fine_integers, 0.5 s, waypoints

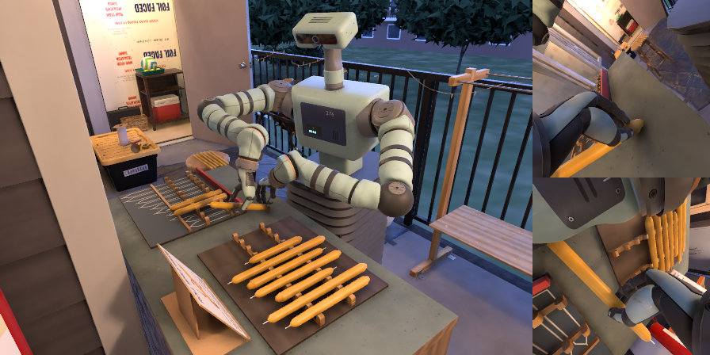R 524 -3 945, 38 -55 -74, 23 83 -50, 15, tips 12 26 104, 17 53 105, 3 54 105. L 393 -4 892, 9 -11 -99, 5 99 -11, 8, tips 13 -30 104, 17 -49 105, 4 -52 106. Base. Camera 1079 713 1468, -62 -65 -44, -70 71 -4
52445,-278,94465,1571,25785,-7814,1467,1210,2606,10390,1703,5309,10523,295,5357,10517,39268,-443,89172,687,30421,-1640,789,1306,-2974,10396,1750,-4874,10513,374,-5172,10574,0,0,0

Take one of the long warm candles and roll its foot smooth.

52559,-1848,94546,699,26491,-3372,39,1373,4552,9630,1673,3892,10017,369,4648,10208,39528,-2244,89008,-1256,30190,2907,0,1306,-3574,10296,1749,-4474,10413,377,-4851,10527,-2,-8,33
